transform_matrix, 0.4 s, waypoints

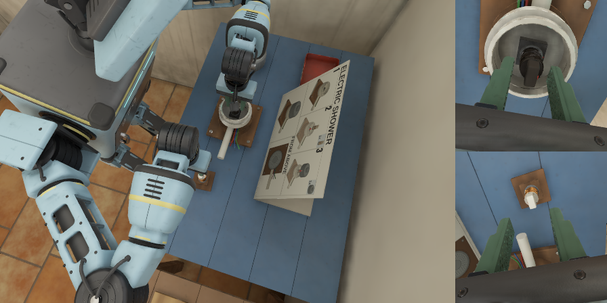R 330 -141 186, 1 0 -100, -100 -1 -1, 40. L 372 122 132, -1 -1 -100, -100 1 1, 37. Base. Camera 499 -315 920, -12 32 -94, 95 31 -1
right matrix: 0.012 -1.000 0.012 0.330 -1.000 -0.012 -0.002 -0.141 0.002 -0.012 -1.000 0.186; gripper: 0.040
left matrix: -0.007 -1.000 -0.009 0.372 -1.000 0.007 -0.005 0.122 0.005 0.009 -1.000 0.132; gripper: 0.037
base: 0.000 0.000 0.000

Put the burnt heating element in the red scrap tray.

left matrix: -0.007 -1.000 -0.009 0.372 -1.000 0.007 -0.006 0.122 0.006 0.009 -1.000 0.132; gripper: 0.000
